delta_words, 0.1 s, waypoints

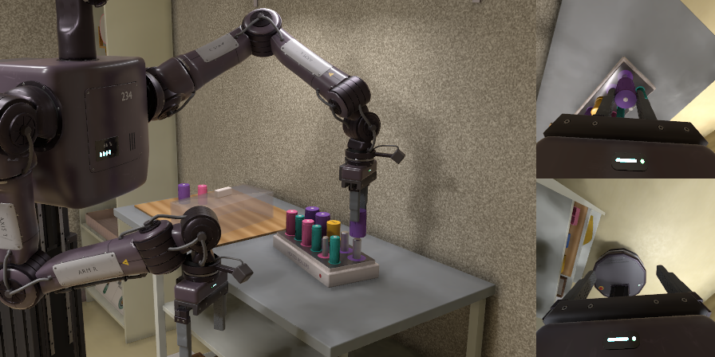R -118 566 1035, 0 100 0, -42 0 -91, 110. L 209 450 1407, 0 100 0, -46 0 -89, 37. Base. Camera 605, 0 25 97, 100 0 0

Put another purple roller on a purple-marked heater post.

R right 1 away 1 tipaway 0 L down 13 away 1 tipaway 0 close 10 B500500500
